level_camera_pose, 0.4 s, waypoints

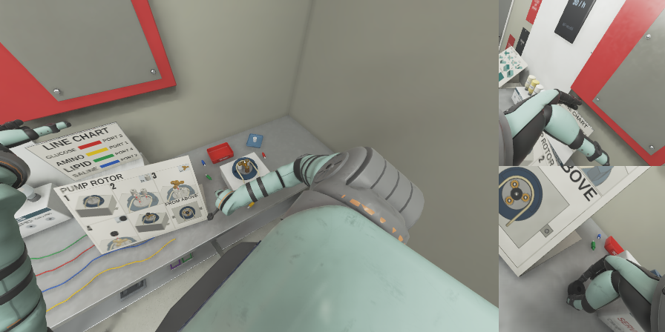R -124 707 339, 0 100 0, -43 0 90, 13, tips 14 21 104, 13 57 106, 6 37 53. L -397 201 255, 9 21 97, 99 -8 -8, 81, tips 13 10 103, 18 -89 104, 3 -89 105. Base. Head -45 52. Camera 724, 0 79 62, 100 0 0
R469677335500600500457500590013t500500500i500500500m500500500 L401550314509521597599492492081t500500500i500500500m500500500 B500500500 E500500

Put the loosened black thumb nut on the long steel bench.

R469677335500600500457500590018t500496500i501503500 B501500500
